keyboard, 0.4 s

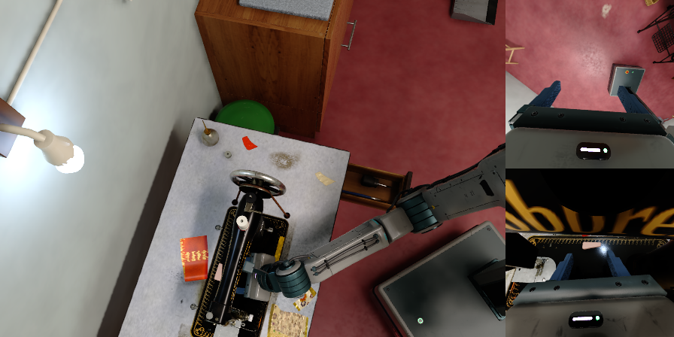R -155 1248 153, -73 67 13, 17 -1 99, 64. L 549 732 -652, 0 100 0, -49 0 87, 110. Camera 1395, -8 94 34, 100 9 0

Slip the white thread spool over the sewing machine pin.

R> a13 f6 w5 e3 j1
